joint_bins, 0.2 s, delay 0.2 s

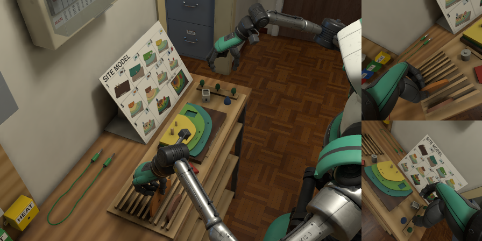R joints 74 61 -48 113 71 -81 25, 523 -213 215, -1 -1 -100, 94 35 -1, 60, tips 15 9 124, 24 84 126, 6 85 125, -10 40 66, -22 39 60. L joints 62 61 -50 105 57 -78 37, 551 284 101, -12 1 -99, -99 -1 12, 3, tips 14 -21 126, 20 -38 110, 5 -40 108, -11 -40 109, -22 -38 94. Torso joints 230. Base. Camera 190 780 973, 33 -63 -70, -90 -43 -4

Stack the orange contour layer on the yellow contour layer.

128 128 128 128 128 128 128 160 128 128 128 128 128 128 128 128 128 128 128 128 128 128 128 122 127 126 147 94 138 153 0 128 128 128 129 131 125 127 130 126 128 128 128 128 128 128 128 128 128 128
